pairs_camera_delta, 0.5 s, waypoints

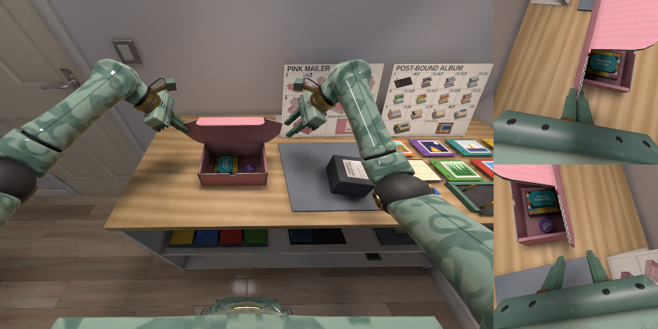R 146 -126 564, -48 39 79, -1 -90 44, 40. L -208 -121 558, 47 39 79, 5 89 -46, 2. Base. Head 0 49. Camera 1353, 0 -66 -75

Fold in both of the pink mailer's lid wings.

R: position x=-35 y=+2 z=+0 rotation rx=-0.6 ry=+0.9 rz=+2.3 | L: position x=+0 y=+0 z=+0 rotation rx=+0.3 ry=+0.2 rz=+0.0 grip=-2 | base forward=+0 left=+0 turn_left=+0.0
